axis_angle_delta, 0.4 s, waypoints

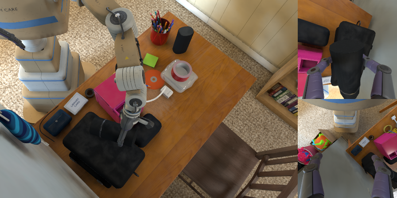R 282 36 434, 0 0 -100, 0 100 0, 126, tips 0 -74 146, 0 74 147. L 557 457 250, 31 -15 -94, 85 -39 34, 61, tips 0 40 146, 0 -38 146. Camera 795 446 1189, -38 11 -92, 5 99 10

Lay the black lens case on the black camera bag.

right position: 0.0 0.0 0.0; rotation: 0.85 -0.52 0.04 0.1
left position: 2.3 -5.6 -1.0; rotation: -0.69 0.70 0.15 3.9; gripper: 4.6; thumb: 0.0 -2.7 -0.6; index: 0.0 4.2 -1.4
